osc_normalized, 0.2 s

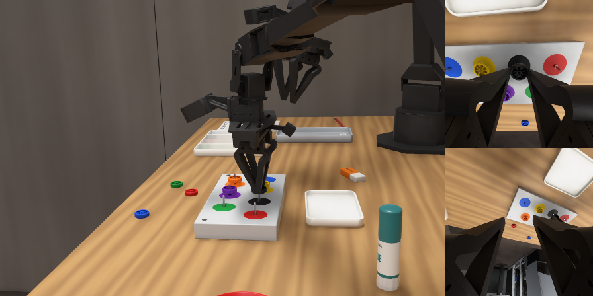R 327 -112 973, 25 16 -96, -53 85 0, 38. L 355 43 856, 0 -1 -100, 0 100 -1, 23. Camera 198 780 1105, 27 -93 -24, -96 -26 -4

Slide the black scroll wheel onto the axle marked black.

[0.000, 0.000, 0.000, 0.000, 0.000, 0.000, -0.16, 0.001, -0.001, -0.020, 0.004, 0.003, 0.000, 0.61]
